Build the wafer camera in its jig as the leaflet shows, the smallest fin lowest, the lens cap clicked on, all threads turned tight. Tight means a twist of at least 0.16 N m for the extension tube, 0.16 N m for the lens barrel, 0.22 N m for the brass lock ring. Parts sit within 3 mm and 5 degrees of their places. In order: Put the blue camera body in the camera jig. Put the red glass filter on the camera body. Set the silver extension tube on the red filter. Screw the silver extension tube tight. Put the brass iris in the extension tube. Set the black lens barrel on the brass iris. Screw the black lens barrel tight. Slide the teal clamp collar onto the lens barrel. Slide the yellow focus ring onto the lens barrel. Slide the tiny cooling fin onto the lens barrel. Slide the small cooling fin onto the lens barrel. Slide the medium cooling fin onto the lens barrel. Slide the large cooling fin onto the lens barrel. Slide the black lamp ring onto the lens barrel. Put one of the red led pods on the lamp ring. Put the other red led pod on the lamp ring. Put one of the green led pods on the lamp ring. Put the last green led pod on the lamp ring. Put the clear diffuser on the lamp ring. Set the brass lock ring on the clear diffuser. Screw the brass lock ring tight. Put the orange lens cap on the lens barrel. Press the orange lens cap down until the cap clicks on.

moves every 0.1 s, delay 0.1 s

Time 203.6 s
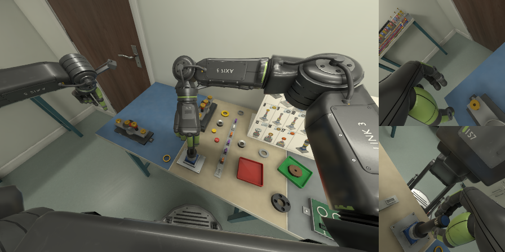C551 R500595311500600500501500400017t515530625i523562625m506562625r490543556l478542550e563538307 L400595356500600500581500441041t515481624i524426625m506425625r490460566l478461560e376540279 E506550

R501499499500486500500t500495500i499505500m500505500
R500499499500472500500t500492499i500509500m500509500r500498504l500499504
R500499499500460500500i501507500m500506500r500499504l500499503
R501499499500454500500t500497500i501504500r500498507l501498506
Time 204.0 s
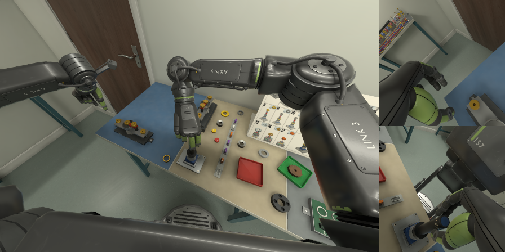C551 R500595311500600500530500405032t515523624i523569625m506570625r490542558l478541552e555538307 L400595356500600500581500441041t515481624i524426625m506425625r490460566l478461560e375540279 E506550

R501499499500452500500l501499503
R501499498500451500500t500501500r500500504e479491497
R501499498500451500500r500500502l500500502e484484495
R502499498500451500500r500500502
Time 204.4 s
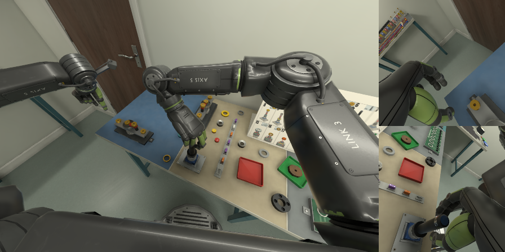C551 R500595311500600500586500449035t515522624i524571625m507571625r490541564l479540556e547535306 L400595356500600500581500441041t515481624i524426625m506425625r490460566l478461560e376540279 E506550

R502499499500451500500r500500502
R501500499500451501500l500500502
R501500499500451501500r500500501
R501499499500451500500l501500501e513488497
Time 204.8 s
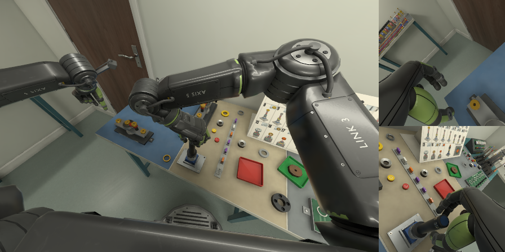C551 R501595312500600500598500520034t515522624i524571625m507571625r490541566l478539559e549531306 L400595357500600500581500441041t515481624i524426625m506425625r490460566l478461560e376540279 E506550

R501499499500451500500e517484495
R501499498500451500500e522478492
R501499498500451500500
R501499498500451500500
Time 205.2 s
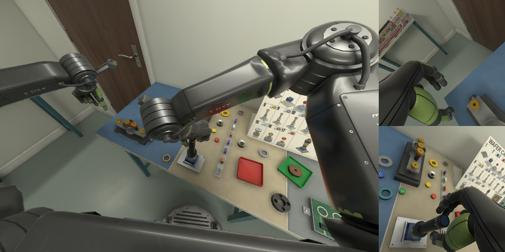C551 R500595312500600500566500575034t515522624i524571625m507571625r490541566l479539559e555525304 L400595356500600500581500441041t515481624i524426625m506425625r490460566l478461560e376540279 E506550

R501499499499452500500
R502499499499452501500
R501499499500451501500
R501499498500451501500
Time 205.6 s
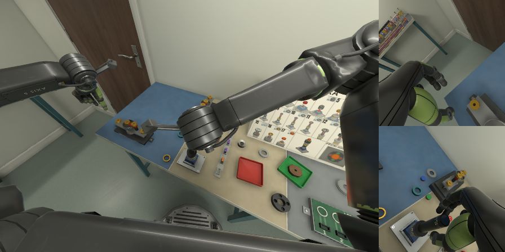C551 R500595312500600499498501600034t515522624i524571625m507571625r490541566l479539559e573525301 L400595357500600500581500441041t515481624i524426625m506425625r490460566l478461560e376540279 E506550

R501499498500452500500
R501499499500455501500
R500499500500471501500
R501499500500489501500
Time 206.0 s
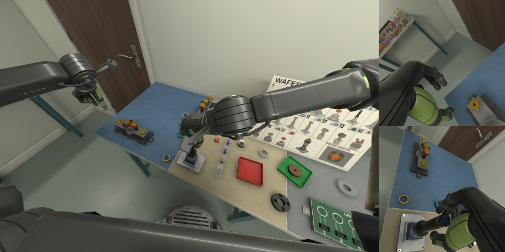C551 R500594311500600500429500570034t515522624i524571625m507571625r490541566l479539559e593532294 L400595357500600500581500441041t515481624i524426625m506425625r490460566l478461560e375540279 E506550

hold
hold
R501500498t500504500i500496500m500496500
R502501497m500495500
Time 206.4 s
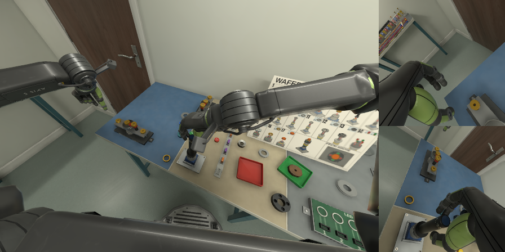C551 R500594311500600500426500567034t515522624i524571625m507571625r490541566l479539559e594532294 L400595357500600500581500441041t515481624i524426625m506425625r490460566l478461560e375540279 E506550

Rt500504500i500496500
Rt500504500i500496500m500495500
Ri500496500m499500500
Rt499503500i500496500m500501500
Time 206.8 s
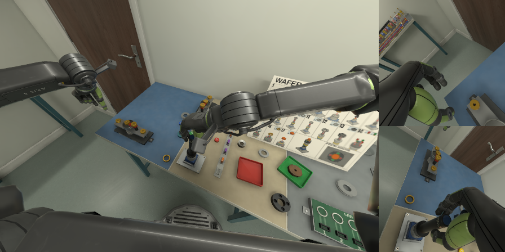C551 R500595311500600500426500567023t516527624i524566625m507566625r490541566l479539559e594532294 L400595357500600500581500441041t515481624i524426625m506425625r490460566l478461560e375540279 E506550

Rt499504500i500496500m500502500
R501499499500502500500i500495500
R501499499500514500500t500504500i500501500
R500499499500529500500t500502499i500498499m500498499
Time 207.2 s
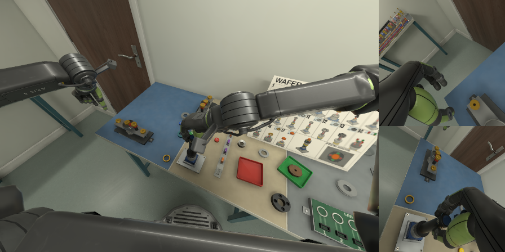C551 R500595311500600500429500570020t515530624i524562626m506567625r490541566l479539559e593532295 L400595357500600500581500441041t515481624i524426625m506425625r490460566l478461560e375540279 E506550

R500500499500540499500t501508498i499495499m500495499r500500498l500500498
R501499500500546499500t502512496i499492498m499492498r500500497e455484515
R501499500500549500500t502514496i499493498m499492497l501500497
R502500500501550500500t502512496i499496498r500500497
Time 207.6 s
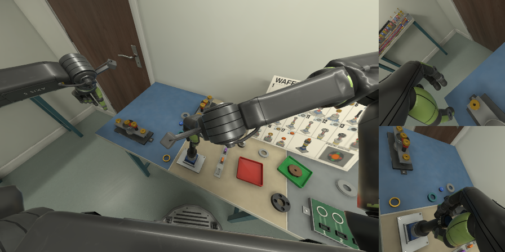C551 R500595311500600499473501596016t514533624i524560625m506566625r490541564l479539558e581528299 L400595357500600500581500441041t515481624i524426625m506425625r490460566l478461560e375540279 E506550

R502499499501550499500t502514495i499495498m500492497r500500497l501500498
R502499499500549499500t503516494m500491497l500500498e452491504
R502499499500549499500t502514496m500492497r500500497l500500498e457489500
R502499499500549500500t502511497i499496499m500493497l500500498e465502502
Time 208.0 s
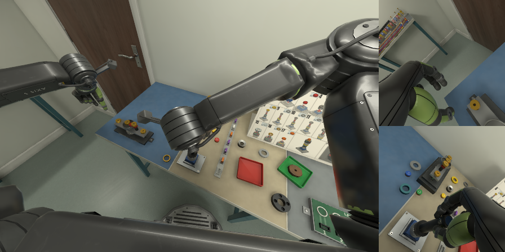C551 R500595311500600500545500589014t515534623i524559624m506566625r490540561l479540555e560524303 L400595357500600500581500441041t515481624i524426625m506425625r490460566l478461560e376540279 E506550

R501499498501549500500r500501497l500501498
R501499498500550500500r500501497l500501498
R501499499500549500500l500501498
R501499499500549500500
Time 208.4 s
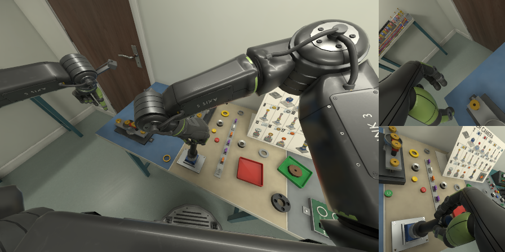C551 R501595311500600500594500535015t515534623i524559625m507567625r490541558l479540553e548527304 L400595357500600500581500441041t515481624i524426625m506425625r490460566l478461560e376540279 E506550

R501499498500549499500r500501499l500501499e495517505
R501499498500549499500
R501499498501549500500e507520506
R501499498501549500500r499501499
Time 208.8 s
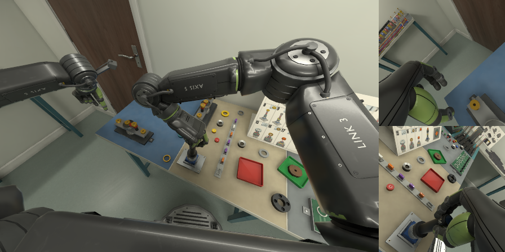C551 R501595311500600500589500455015t515534623i524559625m507567625r490542556l478542551e548535306 L400595356500600500581500441041t515481624i524426625m506425625r490460566l478461560e376540279 E506550

R502499499500549500500
R501499499500549500500
R501499498500549500500t502513496m499491497r500501500
R501498498500546500500t502512496e528498498
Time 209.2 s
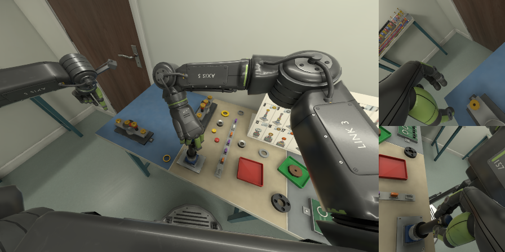C551 R501595311500600500544500410015t515534623i524559625m507567625r490542556l478542551e554537307 L400595356500600500581500441041t515481624i524426625m506425625r490460566l478461560e376540279 E506550

R501498498500528500500t502511497m500492497
R501498499500510500500
hold
R500499499
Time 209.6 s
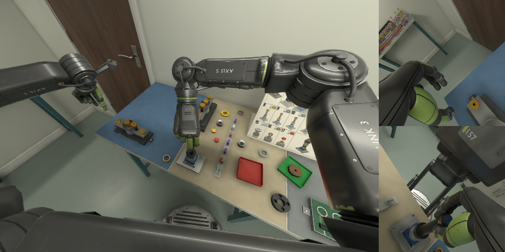C551 R500595311501600500501500400015t515534624i524559625m507567625r490543556l478542551e562537306 L400595356500600500581500441041t515481624i524426625m506425625r490460566l478461560e375540279 E506550

Rt502508498i499497499m499494498
R502498500t500503499i500499499m500498499
R503497501t500499500i500501500m500501500
Rt500497500i500503500m500503500
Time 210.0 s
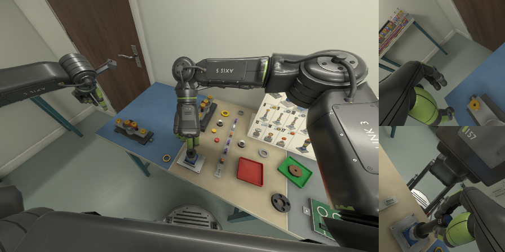C551 R501595311500600500501500400016t514533624i524560625m506567626r490543556l478542551e563537306 L400595356500600500581500441041t515481624i524426625m506425625r490460566l478461560e376540279 E506550

R501498499500498500500t500495500i500505500m500505500
R500499499500486500500t500490500i500511500m500507499r500498503l500498504
R500499499500472501500i500511501m500502500r500499503l500499503
R500500499500460501500t500494501i500506501m500499500r500498507l501498506
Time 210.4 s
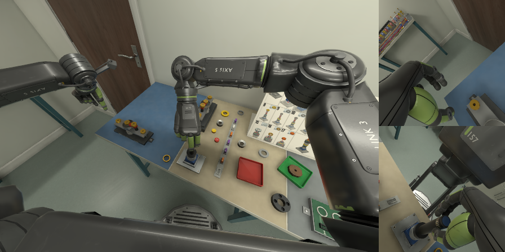C551 R501595311500600500510500400027t515527624i524566625m506572625r490543557l478541552e560537307 L400595356500600500581500441041t515481624i524426625m506425625r490460566l478461560e375540279 E506550

R500500499500453500500t501498500r500500504l501499504e474509502
R500499499501451500500t501500500r500500504l500500503
R501499499501451500500r500500502l500500502e478493498
R502499499500451500500r500500502e483483495
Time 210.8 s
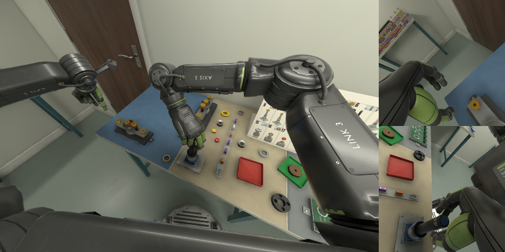C551 R500595312499600500575500434035t515522624i524572626m506571625r490541563l478539558e549537307 L400595356500600500581500441041t515481624i524426625m506425625r490460566l478461560e376540279 E506550

R501499498500451500500
R501499498500451500500r500499501l501500501
R501499499500452500500r500499501e501489497
R501500499500452500500
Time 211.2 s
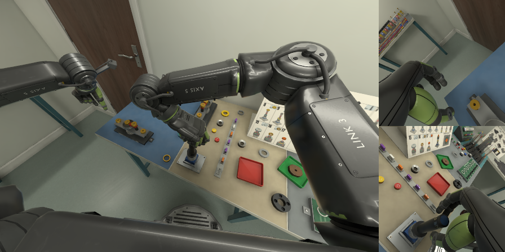C551 R501595312500600500600500493035t515522624i524572626m506571625r490541565l478539559e547533306 L400595356500600500581500441041t515481624i524426625m506425625r490460566l478461560e376540279 E506550

R501499498500451500500r500500501
R501499498500451500500e518487497
R501499498500451501500e522478492
R501499498500451500500
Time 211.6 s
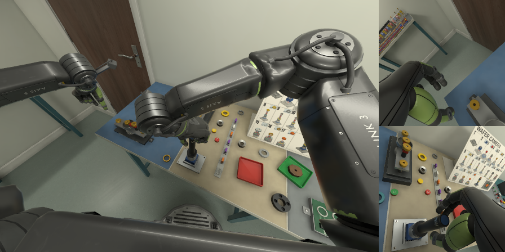C551 R500595312500600500579500562035t515522624i524572626m506571625r490540566l479539559e552528305 L400595357500600500581500441041t515481624i524426625m506425625r490460566l478461560e376540279 E506550

R501499498500451500500
R501499498499451501500
R502499498499452501500e547503491
R502499498500451500500
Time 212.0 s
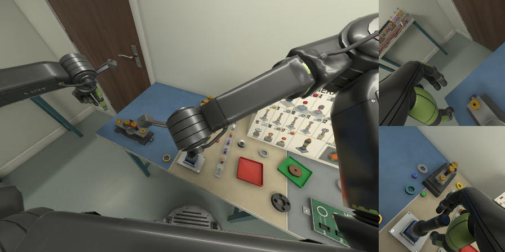C551 R500595311500600500516500599035t515522624i524572626m506571625r490540566l479539560e568524302 L400595357500600500581500441041t515481624i524426625m506425625r490460566l478461560e376540279 E506550

R501499498500451500500
R501500498500452501500
R501499499500455501500e537509484
R501499500500471501500e520499488
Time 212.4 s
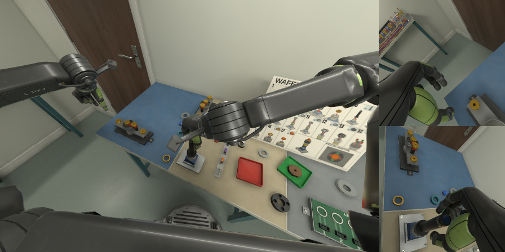C551 R500595311501600500439500579035t515522624i524572626m506571625r490540566l479539560e591529294 L400595357500600500581500441041t515481624i524426625m506425625r490460566l478461560e375540279 E506550

R501498501500489501500
hold
hold
R501500499t500504500i500494500m500495500
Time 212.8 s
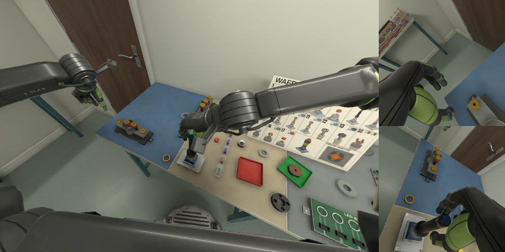C551 R500595311500600501426500567035t515522624i524572626m506571625r490540566l479539560e593528293 L400595357500600500581500441041t515481624i524426625m506425625r490460566l478461560e375540279 E506550

R502501499
Rt500504500i500494500m500495500
Rt500503501i500494500m500495500
Rt500503501i500494500m500499500
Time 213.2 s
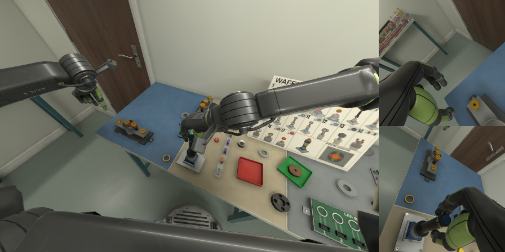C551 R500595311500600500426500567026t515526624i524566626m506567625r490540566l479539560e593528293 L400595357500600500581500441041t515481624i524426625m506425625r490460566l478461560e375540279 E506550

Rt500504500i500494500m500501500
Rt500506500i500493500
R501499499500502500500t500506500i500499500
R501500499500514500500t500505498i499496498m500497499
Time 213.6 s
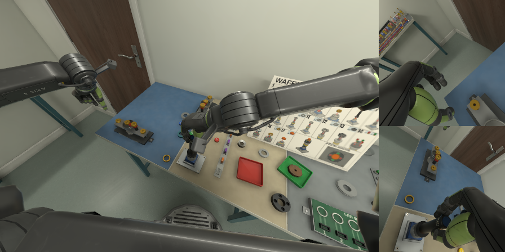C551 R500595311500600500426500568019t515530625i525560627m506567626r490540566l479539560e593528293 L400595357500600500581500441041t515481624i524426625m506425625r490460566l478461560e375540279 E506550

R500500500500528500500t501510497i498493497m500494498r500500498l500500498
R500500500500540499500t502514495i498489496m499491497r500500497
R500499500500547499500i498491497l501500497e455487516
R501499500500549500500t503516495m499491497r500500497
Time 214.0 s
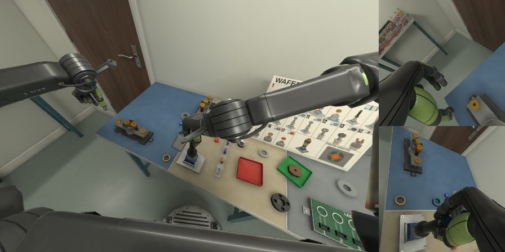C551 R500595312500600500456500590014t515532624i524557625m506565625r490540564l479539558e585526297 L400595357500600500581500441041t515481624i524426625m506425625r490460566l478461560e375540279 E506550

R502499500501550500500t503517494r500500497l501501497
R502499499501550499500t503515495m500492497e449493508
R502499499500550499500t503517494i499493497m500491496r500500497l500500498
R501499500500550499500t503519493i498492497m500489496l500500498
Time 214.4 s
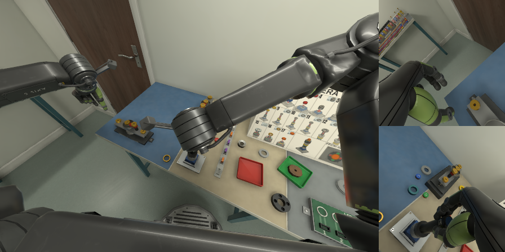C551 R500595312500600500537500593013t515533624i523556625m506565625r490540561l479540555e560522302 L400595357500600500581500441041t515481624i524426625m506425625r490460566l478461560e376540279 E506550

R501499500501549500500t502512496i499495498m500492497r500501497l500500498e469516508
R501499499501549500500t502513496l500501498e476522509
R502499499500549500500t503512496r500501498
R502499499500549500500l500501499
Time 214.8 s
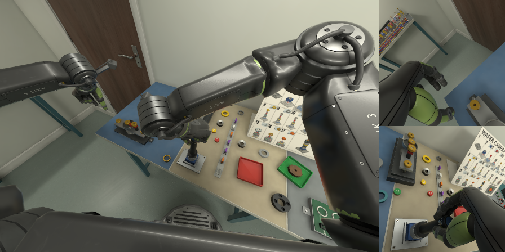C551 R501596312500600500590500544013t514533624i524556625m506565625r490541558l479540552e549529305 L400595357500600500581500441041t515481624i524426625m506425625r490460566l478461560e376540279 E506550

R501499499500549500500i499496499r499501499l500501499
R501499498500549500500
R502499499500549499500
R502499499501549500500t502513496i499494498m500491497r500501499
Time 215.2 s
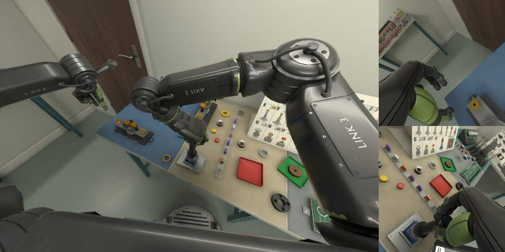C551 R501596312500600500598500480013t515533624i524556625m506565625r490542557l478542551e546533306 L400595356500600500581500441041t515481624i524426625m506425625r490460566l478461560e376540279 E506550

R501498499501549500500e513518505
R502498498500549500500
R502498498500549500500i498495498e522503501
R501498498500549500500t503514496m499490496
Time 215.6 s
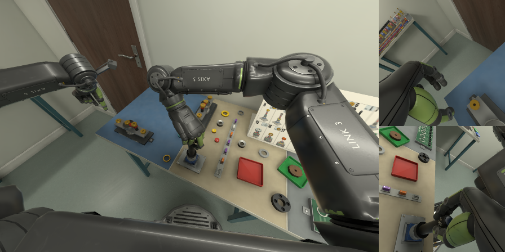C551 R501596311500600500552500415013t515533624i524556625m506565625r490543556l478542551e555538307 L400595356500600500581500441041t515481624i524426625m506425625r490460566l478461560e376540279 E506550

R501498498500546500500t503516495i498494498m499489496
R501498498500529500500t504519494i499493497m499488495
Rt503516495i499494498m500489496
Rt503513496i499495498m500491496
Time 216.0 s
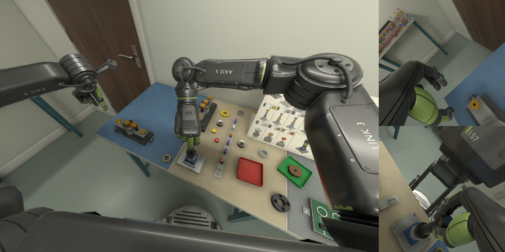C551 R501596311500600500501500400012t515533624i524555625m505565625r490543556l478542551e563538307 L400595356500600500581500441041t515481624i524426625m506425625r490460566l478461560e375540279 E506550

Ri499496499
Rm500490496
Rt502513496
R502498499
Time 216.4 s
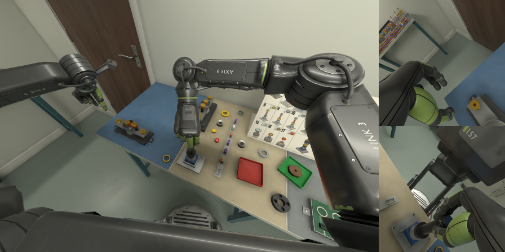C551 R501596311500600500501500400013t515533624i524555625m506565625r490543556l478542551e563538307 L400595356500600500581500441041t515481624i524426625m506425625r490460566l478461560e376540279 E506550

R502497499
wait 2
R501498498
hold
R501498499t501507498i499498499m500495498
